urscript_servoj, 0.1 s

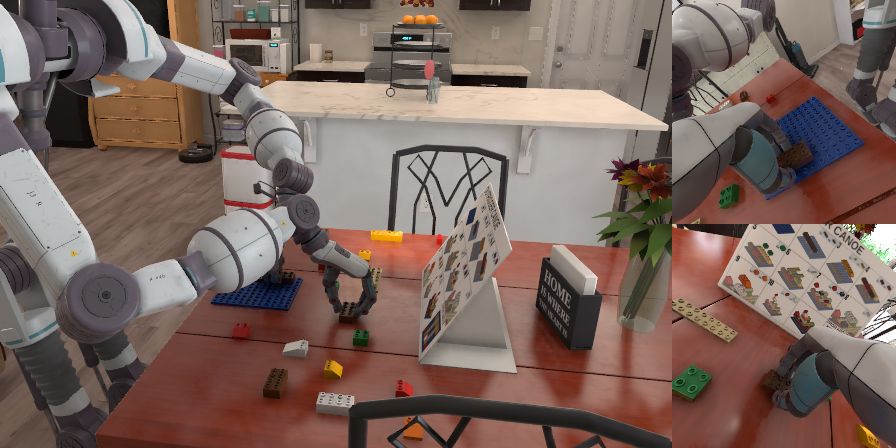R joints 47 12 -65 93 6 -79 59, 630 148 802, 0 0 -100, 99 11 0, 25, tips 22 35 153, 34 80 154, 9 80 154. L joints 50 71 -76 117 90 -39 -54, 411 250 809, 0 0 -100, -9 100 0, 27, tips 21 -33 153, 34 -81 154, 9 -80 154. Torso joints 551. Base. Camera 906 -961 1452, -25 90 -36, 96 27 1
servoj([0.8198, 0.2044, -1.1318, 1.6280, 0.0990, -1.3740, 1.0353]) # right
rq_move(201) # right
set_thumb([0.022, 0.035, 0.153]) # right
set_index([0.034, 0.080, 0.154]) # right
set_middle([0.009, 0.080, 0.154]) # right
servoj([0.8698, 1.2428, -1.3325, 2.0390, 1.5784, -0.6891, -0.9500]) # left
rq_move(197) # left
set_thumb([0.021, -0.033, 0.153]) # left
set_index([0.034, -0.081, 0.154]) # left
set_middle([0.009, -0.080, 0.154]) # left
set_torso([0.551])
set_base([0.000, 0.000, 0.0000])

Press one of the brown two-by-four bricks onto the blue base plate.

rq_move(233) # right
set_thumb([0.026, 0.069, 0.140]) # right
set_index([0.031, 0.062, 0.148]) # right
set_middle([0.008, 0.061, 0.146]) # right
servoj([0.8713, 1.2450, -1.3309, 2.0421, 1.5801, -0.6912, -0.9492]) # left
rq_move(195) # left
set_middle([0.009, -0.081, 0.154]) # left
set_base([0.000, 0.000, 0.0001])
